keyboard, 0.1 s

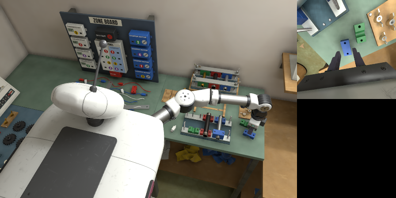R 458 1122 697, 0 100 0, 56 0 83, 37. Base. Camera 2034, -6 76 64, 100 8 0

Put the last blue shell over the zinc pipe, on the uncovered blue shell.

-
